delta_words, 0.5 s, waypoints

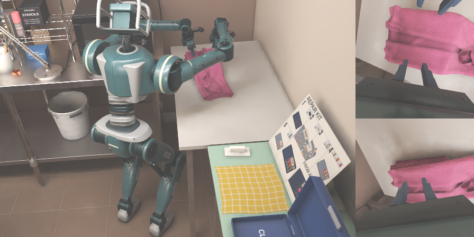R 171 1037 2029, -13 93 34, 17 36 -92, 36. L 37 1041 2013, 17 94 28, 16 25 -95, 36. Base. Camera 1973, -3 61 79, 100 5 0

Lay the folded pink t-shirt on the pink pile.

R right 39 down 11 near 188 tipnear 14 tipright 4 L right 34 down 13 near 192 tipnear 9 cw 1 tipright 5 B500500500
